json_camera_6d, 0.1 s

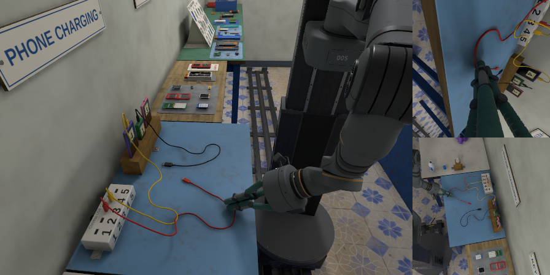R 67 182 690, -70 37 61, -60 14 -79, 4. Base. Camera 588, -3 -79 -61
{"arm": {"position": [0.067, 0.182, 0.690], "rotation": [0.381, 0.917, -0.123, -0.602, 0.145, -0.786], "gripper": 0.004}, "base": [0.000, 0.000, 0.000]}

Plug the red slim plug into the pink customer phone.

{"arm": {"position": [0.067, 0.182, 0.690], "rotation": [0.381, 0.917, -0.123, -0.602, 0.145, -0.786], "gripper": 0.026}, "base": [0.000, 0.000, 0.000]}
